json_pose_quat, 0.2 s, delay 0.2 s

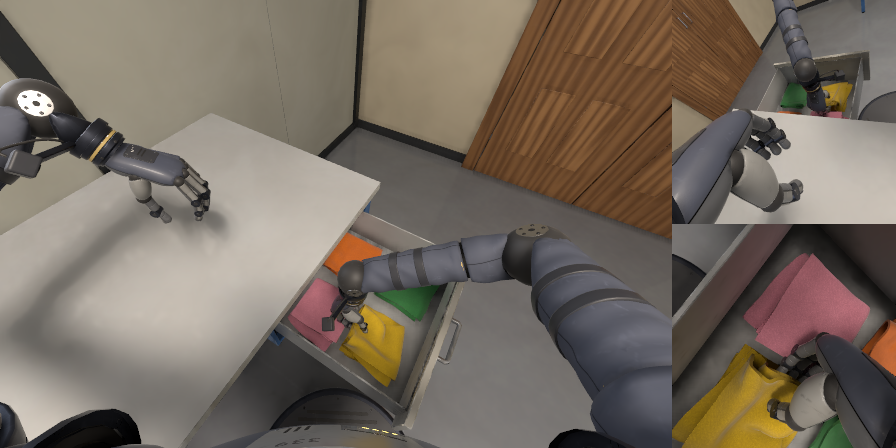R 355 -46 670, -31 -51 -80, 41 69 -59, 28, tips 15 26 124, 21 68 125, 4 68 125, -13 69 121, -28 71 109. L 435 296 1018, -13 -4 -99, -20 98 -1, 40, tips 15 -19 124, 21 -74 125, 4 -75 125, -13 -75 122, -28 -77 109. Base. Head 2 52. Camera 125 3 1398, 62 2 -79, 4 -100 0
{"right": {"position": [0.355, -0.046, 0.670], "rotation": [0.085, -0.255, -0.915, 0.301], "gripper": 0.028, "thumb": [0.015, 0.026, 0.124], "index": [0.021, 0.068, 0.125], "middle": [0.004, 0.068, 0.125], "ring": [-0.013, 0.069, 0.121], "little": [-0.028, 0.071, 0.109]}, "left": {"position": [0.435, 0.296, 1.018], "rotation": [0.068, 0.102, -0.992, 0.011], "gripper": 0.040, "thumb": [0.015, -0.019, 0.124], "index": [0.021, -0.074, 0.125], "middle": [0.004, -0.075, 0.125], "ring": [-0.013, -0.075, 0.122], "little": [-0.028, -0.077, 0.109]}, "base": [0.000, 0.000, 0.000], "head": [0.035, 0.906]}

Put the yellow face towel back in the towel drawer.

{"right": {"position": [0.360, -0.038, 0.695], "rotation": [0.065, -0.260, -0.936, 0.228], "gripper": 0.029, "thumb": [0.015, 0.025, 0.124], "index": [0.021, 0.069, 0.125], "ring": [-0.013, 0.070, 0.121]}, "left": {"thumb": [0.015, -0.020, 0.124], "index": [0.021, -0.075, 0.125]}}
